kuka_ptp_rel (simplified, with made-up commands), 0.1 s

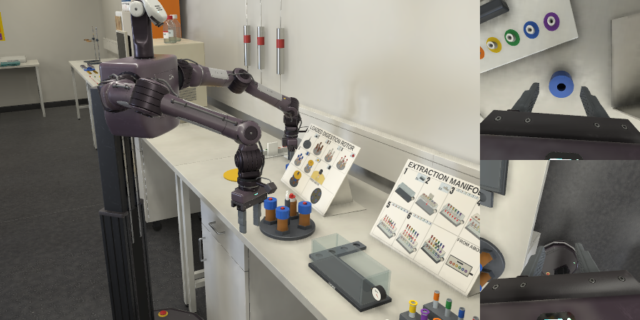R joints 102 41 -125 78 -65 14 -31, 556 -304 171, 0 0 -100, -37 -93 0, 53. L joints 74 57 -122 34 -53 30 -79, 443 645 56, 0 0 -100, 36 -93 0, 72. Torso joints 929. Base. Camera 981 -1512 810, -33 89 -32, 94 34 -2

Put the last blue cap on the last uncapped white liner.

L: PTP_REL {A1 0.12, A2 0.22, A3 0.12, A4 0.43, A5 -0.06, A6 -0.30, A7 0.04}
